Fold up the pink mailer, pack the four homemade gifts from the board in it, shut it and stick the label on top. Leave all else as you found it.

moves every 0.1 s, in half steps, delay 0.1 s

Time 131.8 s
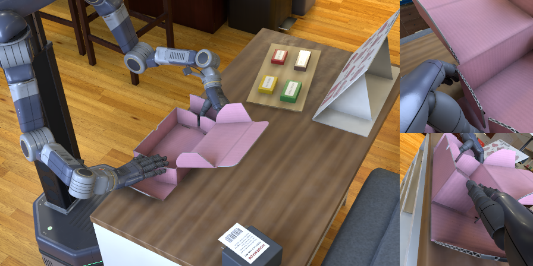C543 R443827550530592525572461558029t554604575i527642599m504653602r482646595l460623585e364806575 L499823605474586456439521577096t521512622i521402626m504394625r488394622l472395602e435806688

Ri502499499
Ri501500498r500497503 Li500502501
Rt504499499i501501497r500497503l500500501 Lt491495501
Ri501501496
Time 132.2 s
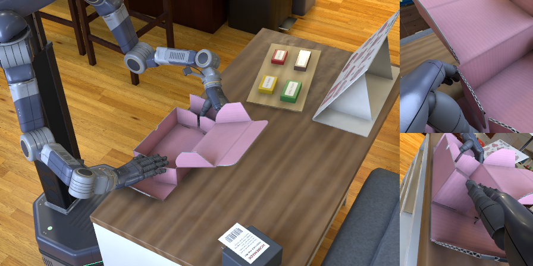C543 R443827550530592525572461558029t555604575i527643598m504653602r483645597l460623585e363806575 L499823605474586455439521577096t521513622i521403627m504394625r488394622l472395602e435806688

Ri501502495
Ri501502495l500501499 Lt491494501i500501500
Ri499501499r499498502l501500499
Ri499498503l501500500 Lt490495500i500499499
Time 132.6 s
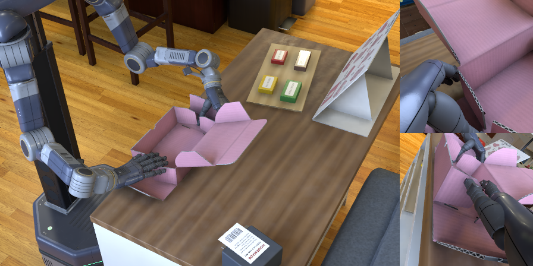C543 R443828551530592524572462558031t559603574i528645592m504653602r483645597l459623585e363806576 L499822605474586455439522576096t521513622i521404627m504394625r488394622l472395602e435806688

Rt499500500i499498504l501501499 Li500499500
Rt498501500i499498504r498498503l502499501 Li500497499
Ri499497505 Lt490495501i500492499
Rt498501500i499497504r498498503 Li500492498
